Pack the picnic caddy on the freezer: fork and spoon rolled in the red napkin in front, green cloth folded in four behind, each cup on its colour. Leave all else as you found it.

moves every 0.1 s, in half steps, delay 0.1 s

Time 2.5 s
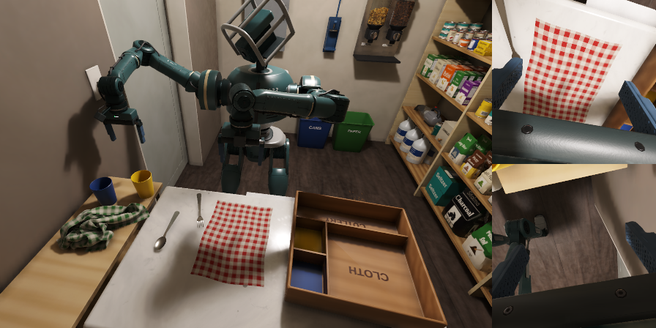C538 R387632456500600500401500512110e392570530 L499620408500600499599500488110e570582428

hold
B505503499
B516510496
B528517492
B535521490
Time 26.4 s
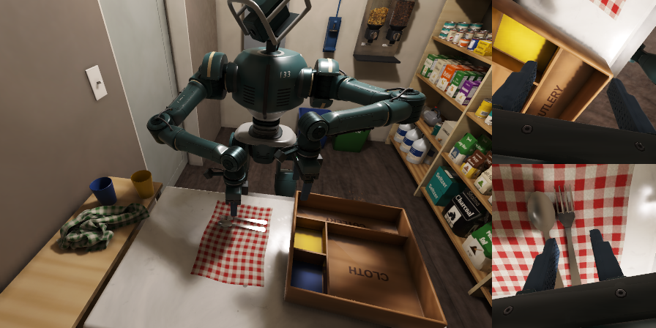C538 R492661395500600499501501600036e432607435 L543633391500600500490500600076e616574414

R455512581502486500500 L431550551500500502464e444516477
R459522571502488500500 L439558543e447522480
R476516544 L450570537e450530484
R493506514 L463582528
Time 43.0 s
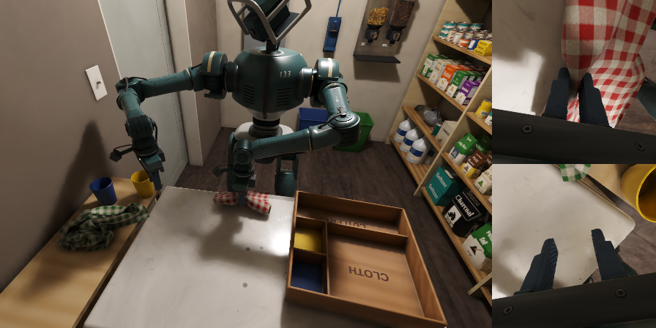C538 R428641401500600500441500580040e396588469 L501660405500600500517500599012e573586406

L529408490
L542414485500502500500
L557424480
L568434474502502498500
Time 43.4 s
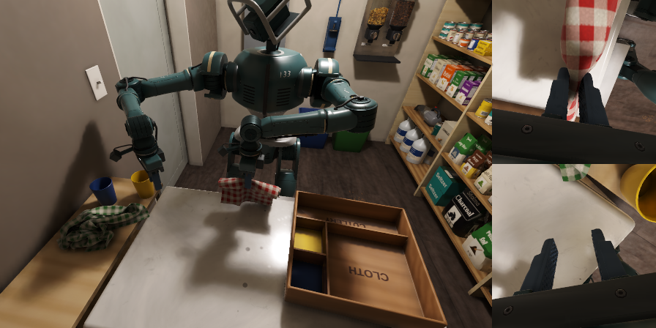C538 R428641401500600500441500580040e396588469 L507640403499600500518500598012e582575406

L576446470
L582458471500502500500e575476517
L587472468500502500500
L593484465
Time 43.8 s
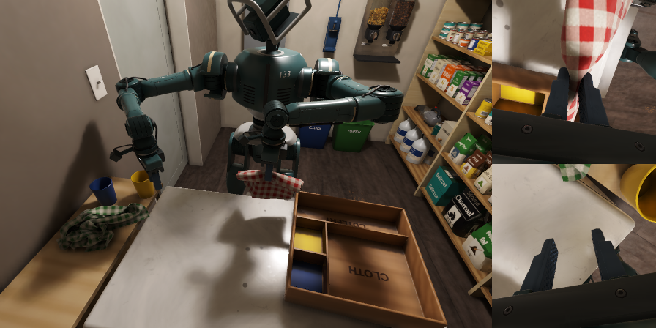C538 R428641401500600500441500581040e396589469 L526626397499600500520500598012e603569410

L595494465500502498500
L597500464
L597500464500502500500
L597502464500502500500
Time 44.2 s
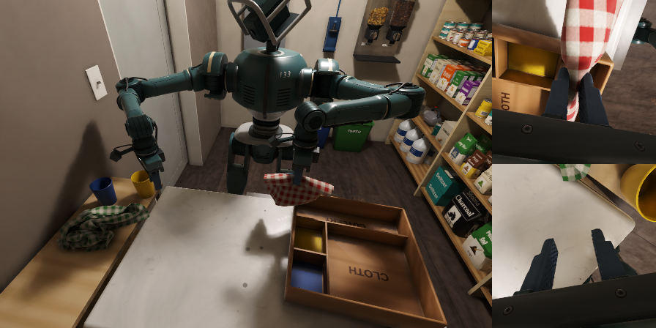C538 R428641401500600500441500580040e396589469 L548625389500600500521500598012e620571417

L595506465
L594512469500502498500e553504538
L588522472
L577532478
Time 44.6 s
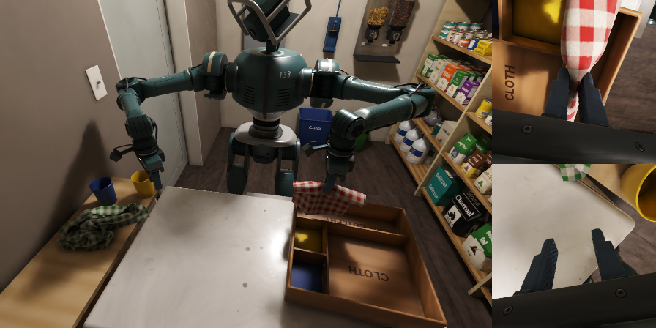C538 R428641401500600500441500581040e396589469 L566626382500600500523500597012e629572423

L560548486500502500500
L545556491
L528558498
L515556505
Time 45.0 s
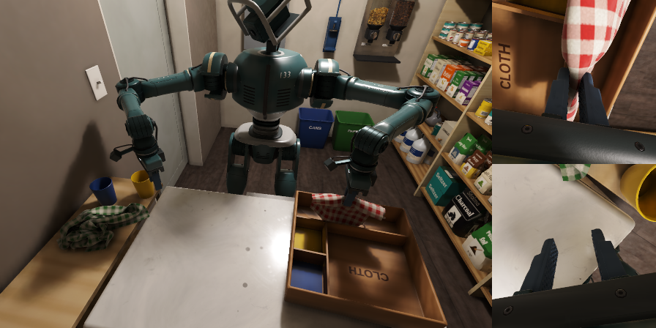C538 R428641401500600500441500581040e396589469 L580636379500600500524500597012e636577429

L509552514
L507546523
L506540529
L507536533
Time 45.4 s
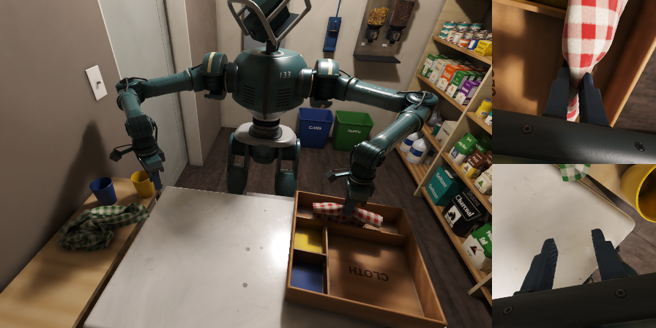C538 R428641401500600500441500581040e396589469 L583648381500600500524500597012e638581431

L508536531
L506538527
L504538522
L503538516
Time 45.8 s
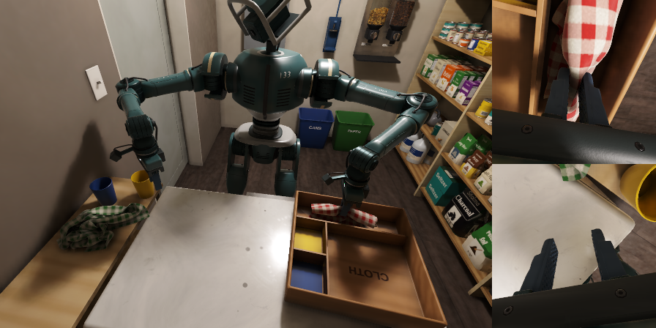C538 R428641401500600500441500581040e396589469 L585658389500600500523500597012e642585435

L504540511e498508498
L502538508500500500518e495506495
L501524504
hold
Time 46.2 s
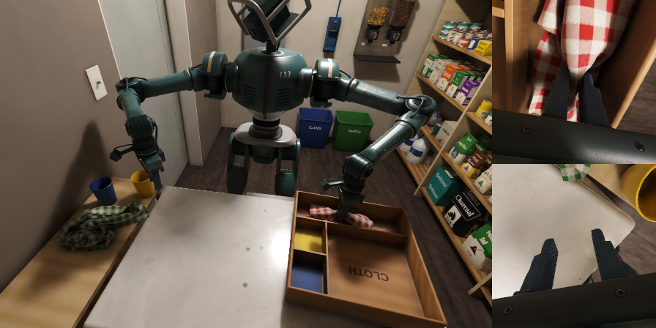C538 R428641401500600500441500580040e396589469 L585665391500600500524500597016e641586434

hold
hold
hold
R486514493500516500520 L499454496
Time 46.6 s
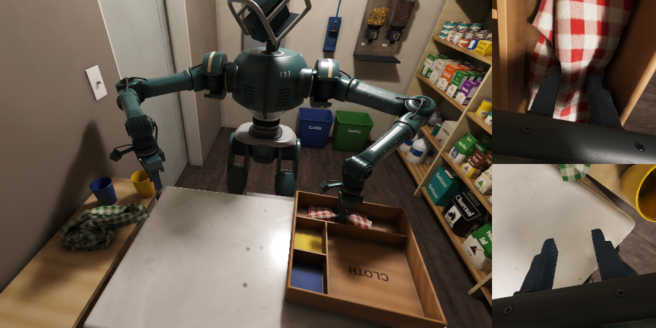C538 R428641401500600500441500580040e396589469 L585666391500600500524500597030e641587434

R474528485500532500500 L499410494
R468534482500538500500 L497398495500498500500
R468534482500538502500 L495404497500494500539
R470534482500538502500 L490418502500486500500
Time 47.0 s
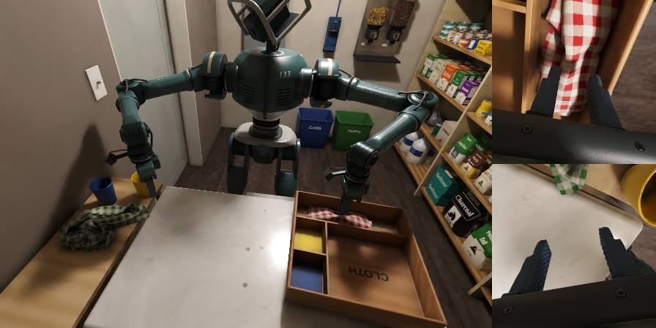C538 R422647398501600501461500592060e397591468 L585648390500600500522500597030e643581437

R472536483500538500500 L487432509502480500500
R475538487498538500500 L484446511502474500500e498476498
R482540489498538502500e505510493 L482454514500468500500
R488542492500536502500e505510495 L481460518500466498500
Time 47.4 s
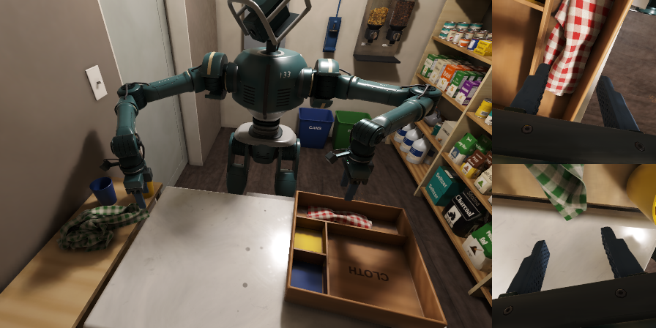C538 R417654395501600501486500599060e398593467 L582635392500600500508500600059e643577436

R493540495500534500500e505508493 L479464518500464500500
R498528498500522500500e502508500 L479464518500464500500
L481466516500466500500
L488480511502480500500
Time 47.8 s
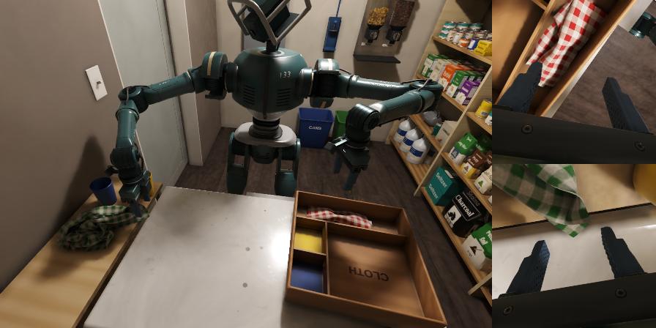C538 R415662394500600501510499600060e399595466 L578626396500600499481501598069e642573436

R500498500 L496494503
L500500500500498500500
hold
hold
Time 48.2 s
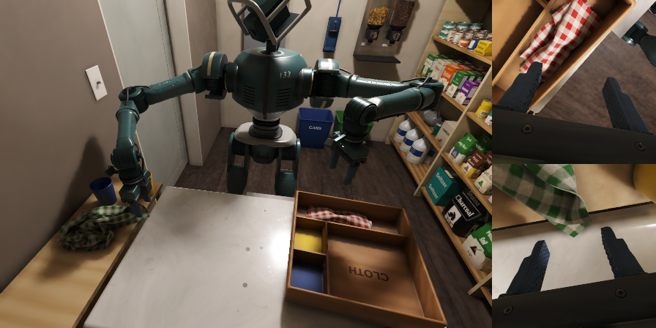C538 R415662394500600501510499600060e399595466 L576624397500600500472500596069e641572435

R498522500
R496544501
R498548500
R500538498
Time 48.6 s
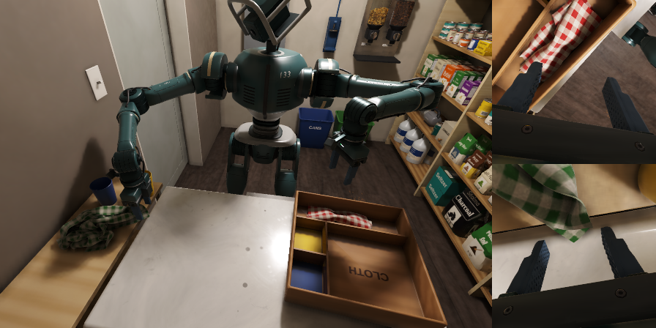C538 R414667394500600501510499600060e399597465 L576624397500600500472500596069e641572435

R500522500
hold
hold
R500502500500500500460
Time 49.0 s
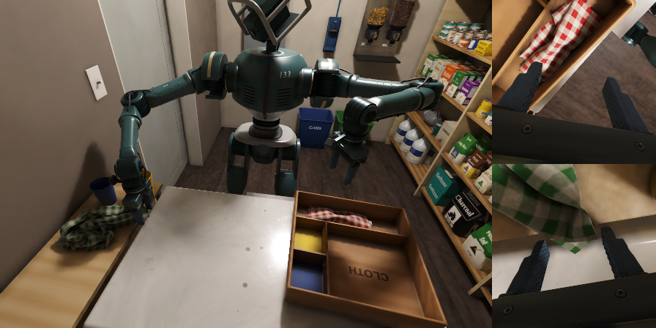C538 R414671394500600500510500600060e400599465 L576624397500600500472500596069e641572435

R500502500500500500460
R498502502502500500460
R499502504502500500490
R500502502502500500490
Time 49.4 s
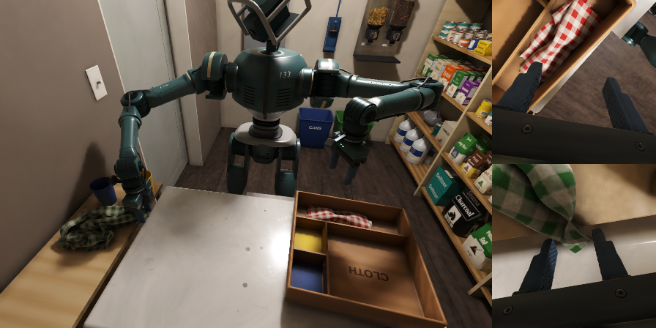C538 R414672393500600500510500600037e400599465 L576624397500600500472500596069e641573435

R500502500500500500490
R500502500500500500490
R500502502500500500490
R500502502502500500490
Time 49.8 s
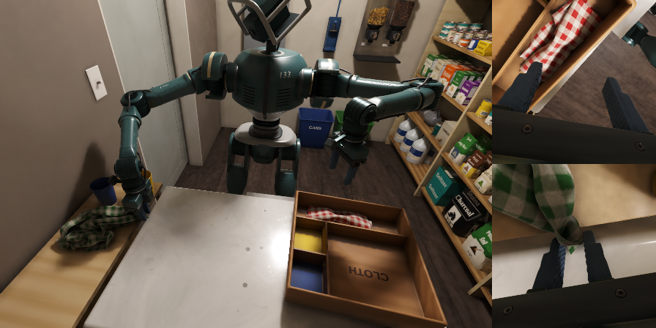C538 R414672393500600500510500600022e400599465 L576624397500600500472500596069e641572435

R500502502502500500492
R500502502500500500494
hold
R500502502502500500495
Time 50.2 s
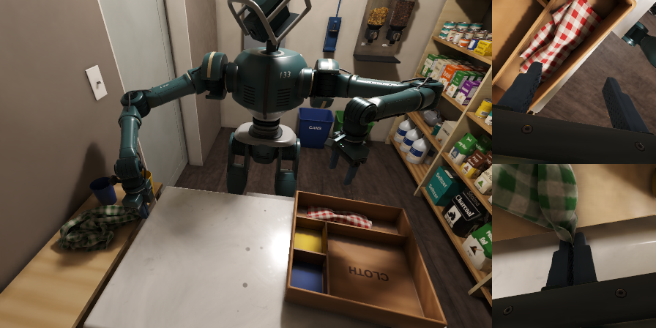C538 R414672393500600500510500600003e400599465 L576624397500600500472500596069e641572435

hold
hold
hold
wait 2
R505456495492498502500 L499500494
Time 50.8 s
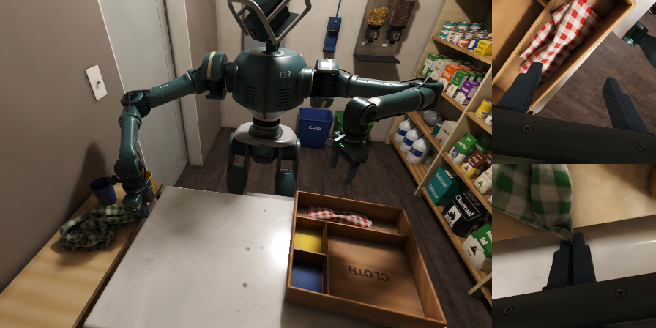C538 R414672394501600500510500600002e400599465 L576624397500600500472500596069e641572435

R510410490486498503500 L496502489500502500500
R513390485482498504500 L495502487
R516392487485498505500 L495502487500502500500
R514394487484498503500 L495504487
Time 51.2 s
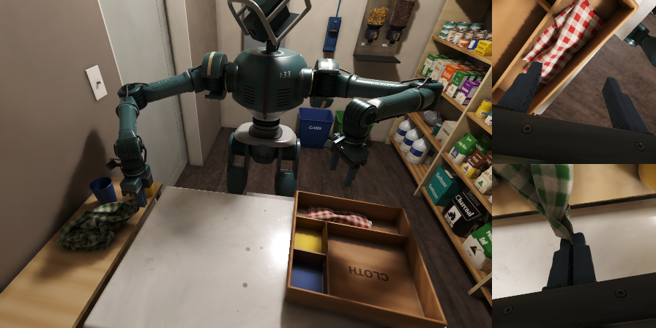C538 R417653392498599490508510599002e397594469 L576624395500600500473500596069e640572434

R514394487484498503500 L495504487
R514394487484498503500 L495502487500502500500
R516394487484498503500 L495502487
R518396486484498503500e499468496 L493504487
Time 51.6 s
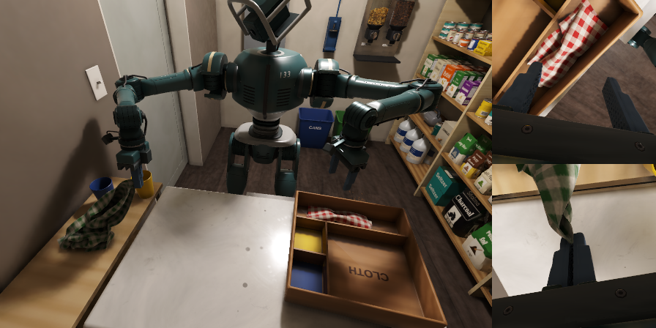C538 R420629389496597478506522597002e396587470 L575625392500600500474500597069e638572432

R521398483482498504500e505466487 L495502487
R525398481482498504500e509468482 L495502487500502500500
R526398478484498503500e512466477 L495504487
R528398476484498503500 L496504489
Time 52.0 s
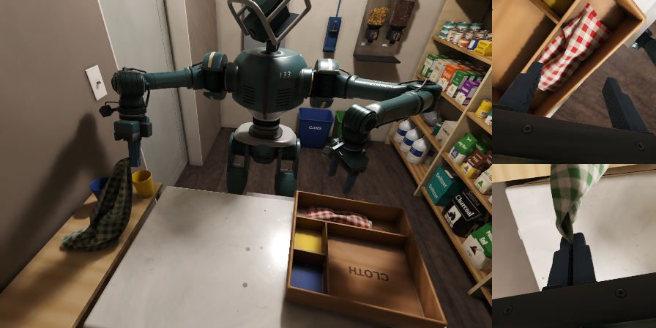C538 R425606386494594466504535594002e397580468 L573625389500600500475500597069e637572430

R528400476482498504500 L496502489
R528400478482498504500 L495502487500502500500
R530400478482498504500 L495502487
R530400476485498505500 L496502489
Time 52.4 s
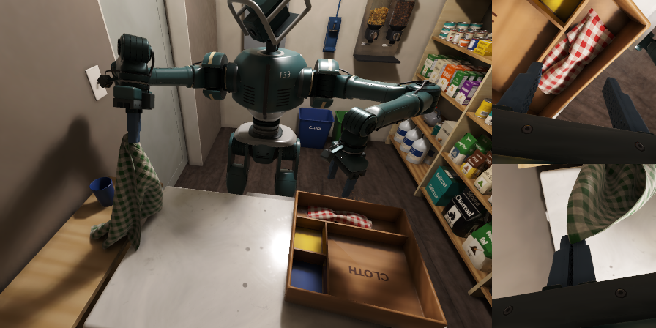C538 R432580380492588453501548588002e402570460 L572626386500600500476500597069e634573428

R530400476485498505500 L496502489
R534402475482498504500 L495502487498502500500
R537406472482498504500 L495502487
R544414467482498504500 L496502489500502500500
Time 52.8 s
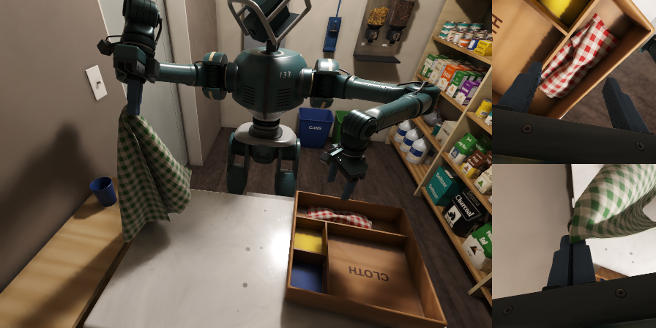C538 R439561375490582444499556583002e407563455 L571626383500600500477500597069e633573426

R553424461482498504500 L496504489
R562434455482498504500 L498504488
R569440449482496504500 L498502488
R575446446482496504500 L496502489500502500500
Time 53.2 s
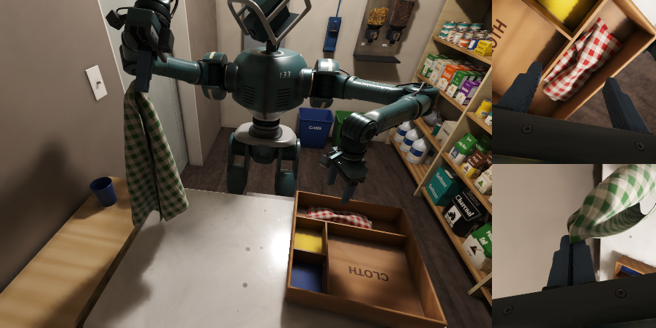C538 R453543365490573433495567574002e422551445 L571627380500600500477500597069e631573425

R576454444482498504500 L495502487
R578462441484500503500 L495502487
R582472441488498502500 L495502487
R584484442490498502500 L493502487500502500500
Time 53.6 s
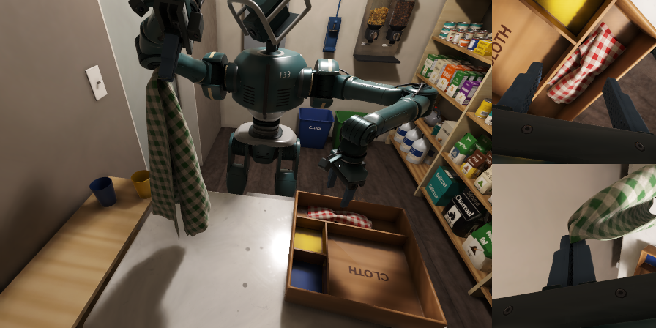C538 R471534352489566426493574567002e439545438 L569627377500600500478500598069e629573423

R581496447492500502500 L491504486
R574506461 L487506484500502500500
R564512483500500500500 L478506484500504500500
R545520520504500499500 L466508482500504500500
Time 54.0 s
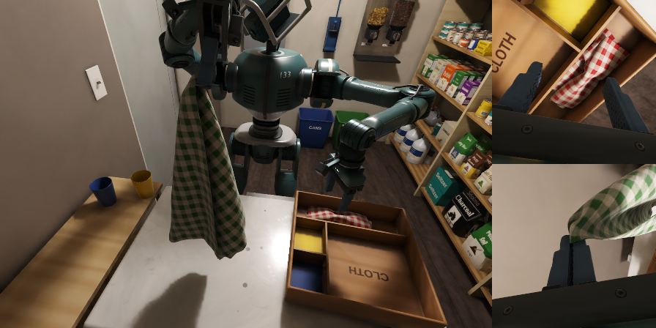C538 R488535344488564424493576565002e456543434 L566629374500600501480500598069e625573420

R525528554509502496500 L452510483498504500500
R510536580513502495500 L440512486498506500500
R503540595515502495500 L432514487500508500500
R500542600515502495500 L425516493500508500500
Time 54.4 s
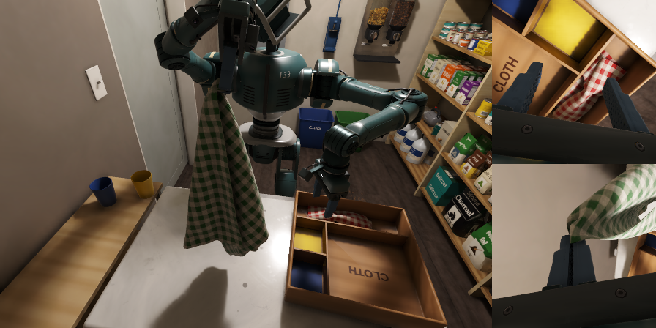C538 R492543360489570429496571571002e447545435 L554631370500600500485500599069e615575414

R498542600516502497500e446496523 L418516498500508500500
R496544601518504496500e448476537 L413516503500508500500
R496542601518504496500e452466546 L411516506498508502500
R498540600518502496500e457466550 L408518510498508502500
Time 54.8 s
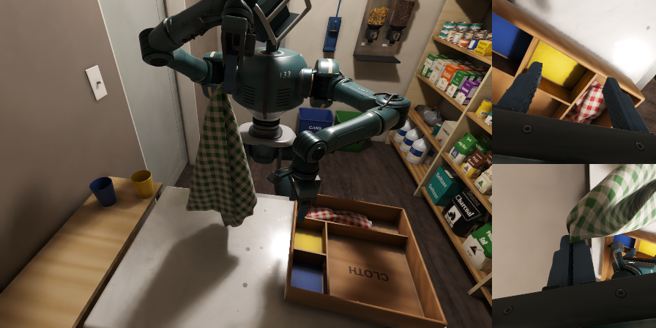C538 R492551379490577437499564577002e438544440 L537634371500600500490500600069e603576409

R499538598517502494500e463468548 L407520513500508500500
R501532594515502495500e470474543 L403520515500510500500
R500528592516502497500e476486531 L402522520500510500500
R500526592516504497500e480484533 L400522522500510500500
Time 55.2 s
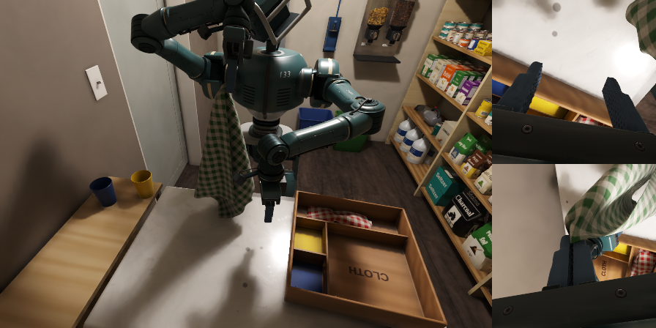C538 R492559400492583445501555584002e429537450 L516639374500600500497500600069e586578406

R502524589516504497500e481478538 L398522523498510500500
R502522591515502495500e484484532 L397522525498510502500
R503520585513502495500e486494521 L405522523500508502500
R502512551e494498511 L441514512500506500500
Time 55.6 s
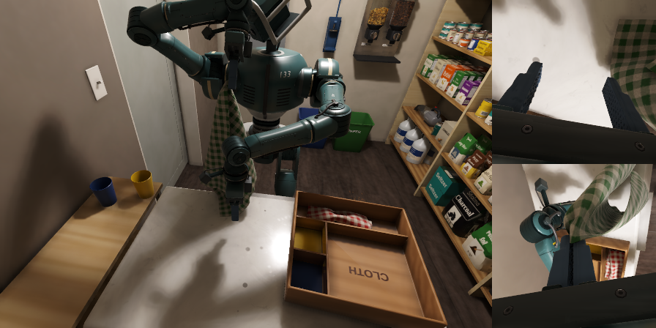C538 R492564420493589454505546589002e425534457 L493644379500600500505500600069e565582407

R501504514
R502500500 L502500498
hold
R500500500502500500500
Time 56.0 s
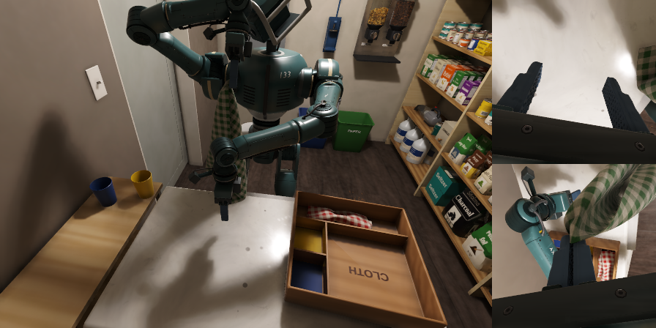C538 R493565424494590457505544590002e424533459 L489645380500600500507500600069e557583409

hold
hold
R500500500
hold
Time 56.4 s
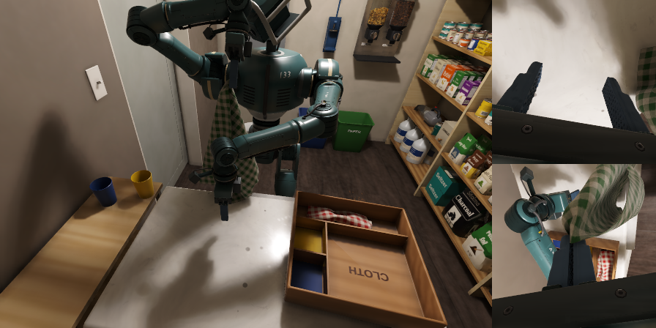C538 R493565424494590457505543590002e424533458 L488645380500600500507500600069e557583409

hold
hold
hold
hold
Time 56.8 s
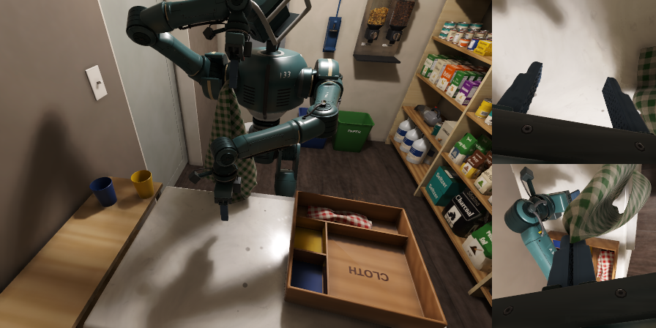C538 R493565424494590457505543590002e424533458 L488645380500600500507500600069e557583409

hold
hold
hold
hold
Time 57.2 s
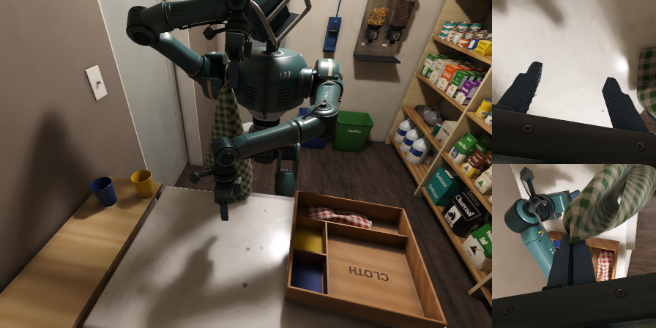C538 R493565424494590457505543590002e424533458 L488645380500600500507500600069e557583409

hold
hold
hold
hold
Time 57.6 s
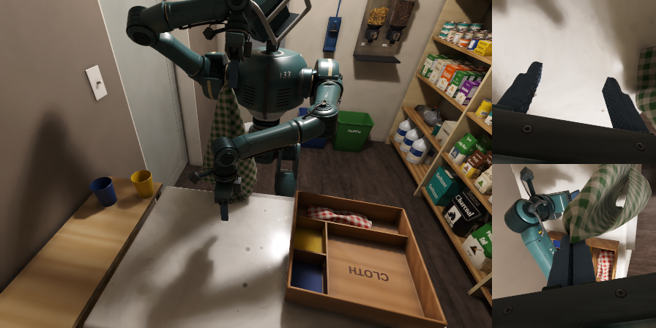C538 R493565424494590457505543590002e424533458 L488645380500600500507500600069e557583409

hold
hold
hold
hold
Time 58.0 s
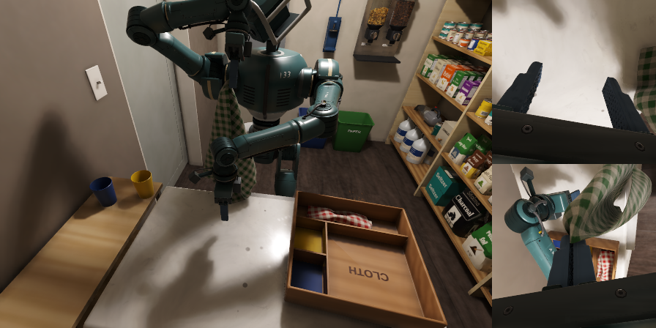C538 R493565424494590457505543590002e424533458 L488645380500600500507500600069e557583409

hold
hold
hold
hold
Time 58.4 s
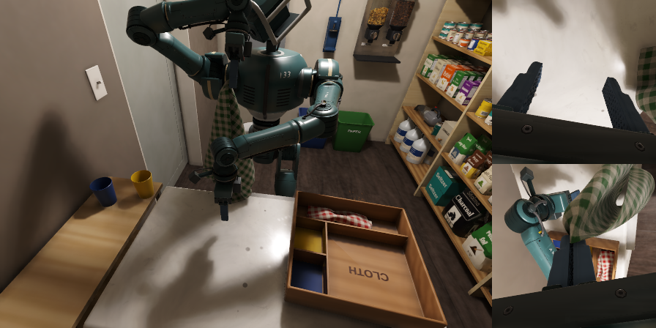C538 R493565424494590457505543590002e424533458 L488645380500600500507500600069e557583409

hold
hold
hold
hold
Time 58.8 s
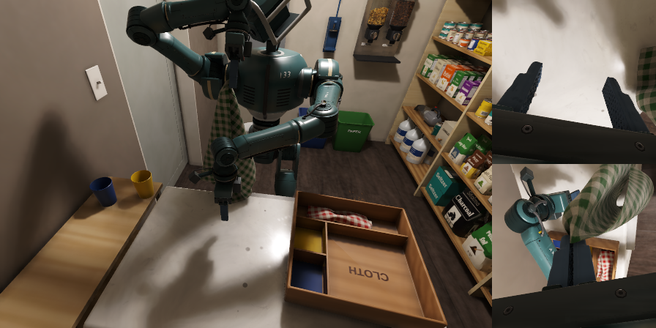C538 R493565424494590457505543590002e424533458 L488645380500600500507500600069e557583409

hold
hold
hold
hold
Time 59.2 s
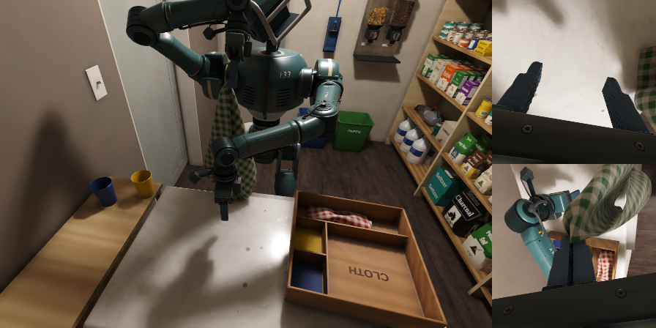C538 R493565424494590457505543590002e424533458 L488645380500600500507500600069e557583409

hold
hold
hold
hold
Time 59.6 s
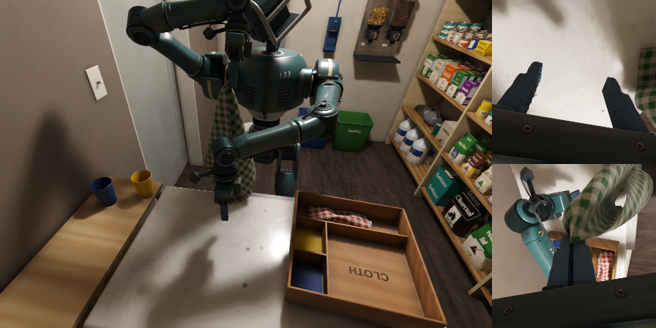C538 R493565424494590457505543590002e424533458 L488645380500600500507500600069e557583409

hold
hold
hold
hold
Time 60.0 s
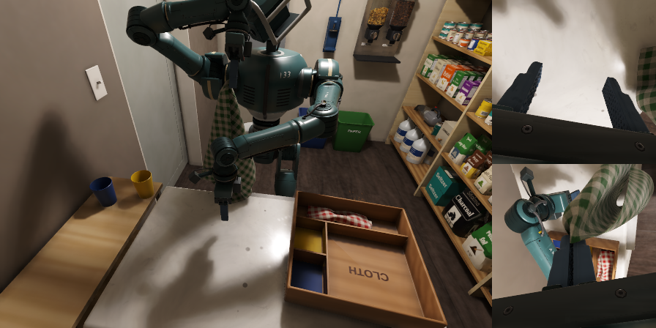C538 R493565424494590457505543590002e424533458 L488645380500600500507500600069e557583409

hold
L493524536500512500467
L486550570500524500500
L484556581500526500500
L485550577500526502500
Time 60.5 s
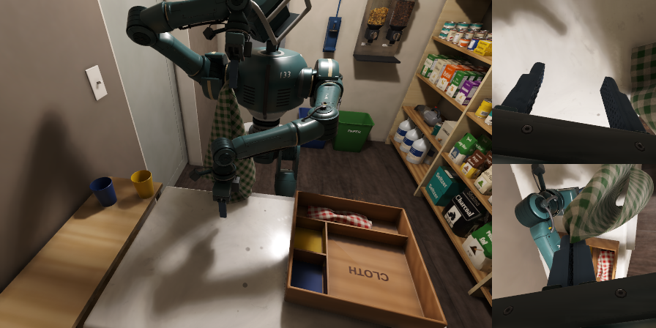C538 R493565424494590457505543590002e424533458 L487651387500600500516500599060e558586409

L490542569500528502500
L494536562500528500500
L497528558500526500500
L500522549500524500500
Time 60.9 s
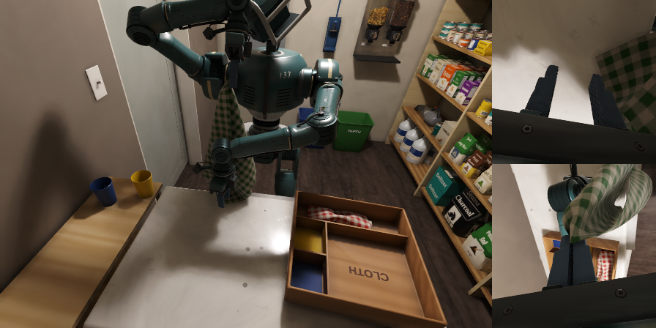C538 R493565424494590457505543590002e424533458 L484661404500600500538500592036e557591409

L502514528502516500500
L500504510
hold
hold
